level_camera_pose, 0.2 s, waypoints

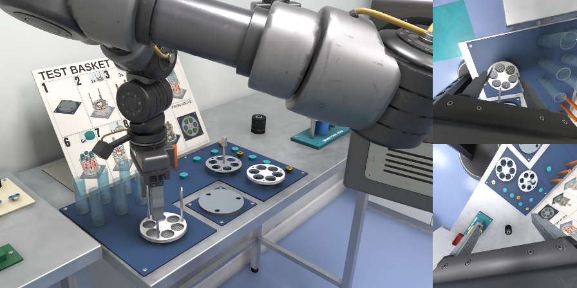R 141 227 1035, 1 100 0, -99 0 -14, 110. L -118 435 684, 0 100 1, -39 0 92, 73. Base. Camera 492, 0 42 91, 100 -1 0
R535557509501600500401500486110 L471609421500600501461500592073 B500500500

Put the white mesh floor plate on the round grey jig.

L471605422500600501462500593065
